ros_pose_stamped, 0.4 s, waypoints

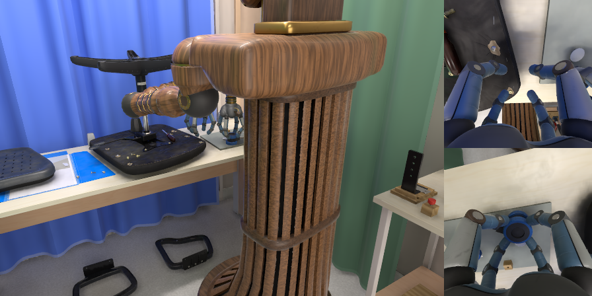R 575 -289 68, 0 0 -100, 90 44 0, 57, tips 0 -38 177, 38 0 177, 0 38 177, -39 0 177. L 637 -124 109, 0 0 -100, 56 -83 0, 71, tips 0 45 179, 45 0 179, 0 -45 179, -45 0 178. Base. Camera -733 774 648, 74 -56 -37, -61 -79 -2
right_pose: {position: {x: 0.5748, y: -0.2892, z: 0.0678}, orientation: {x: -0.531, y: -0.847, z: 0.001, w: 0.002}}
right_gripper: {position: 0.0570}
right_thumb: {thumb_x: 0.0000, thumb_y: -0.0384, thumb_z: 0.1766}
right_index: {index_x: 0.0378, index_y: -0.0001, index_z: 0.1767}
right_middle: {middle_x: 0.0003, middle_y: 0.0382, middle_z: 0.1767}
right_ring: {ring_x: -0.0388, ring_y: -0.0001, ring_z: 0.1768}
left_pose: {position: {x: 0.6366, y: -0.1241, z: 0.1087}, orientation: {x: 0.956, y: 0.292, z: 0.000, w: 0.000}}
left_gripper: {position: 0.0710}
left_thumb: {thumb_x: 0.0000, thumb_y: 0.0454, thumb_z: 0.1786}
left_index: {index_x: 0.0454, index_y: 0.0001, index_z: 0.1786}
left_middle: {middle_x: -0.0001, middle_y: -0.0452, middle_z: 0.1789}
left_ring: {ring_x: -0.0454, ring_y: -0.0005, ring_z: 0.1782}
base: {forward: 0.0000, left: 0.0000, turn_left: 0.000}

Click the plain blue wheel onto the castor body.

right_pose: {position: {x: 0.5747, y: -0.2894, z: 0.0608}, orientation: {x: -0.531, y: -0.847, z: 0.001, w: 0.002}}
right_gripper: {position: 0.0421}
right_thumb: {thumb_x: 0.0000, thumb_y: -0.0167, thumb_z: 0.1658}
right_index: {index_x: 0.0037, index_y: 0.0004, index_z: 0.1585}
right_middle: {middle_x: 0.0004, middle_y: 0.0048, middle_z: 0.1593}
right_ring: {ring_x: -0.0043, ring_y: -0.0003, ring_z: 0.1585}
left_pose: {position: {x: 0.6366, y: -0.1242, z: 0.1087}, orientation: {x: 0.956, y: 0.292, z: 0.000, w: 0.000}}
left_gripper: {position: 0.0713}
left_thumb: {thumb_x: 0.0000, thumb_y: 0.0450, thumb_z: 0.1790}
left_index: {index_x: 0.0449, index_y: 0.0001, index_z: 0.1786}
left_middle: {middle_x: -0.0001, middle_y: -0.0447, middle_z: 0.1784}
left_ring: {ring_x: -0.0457, ring_y: -0.0005, ring_z: 0.1783}
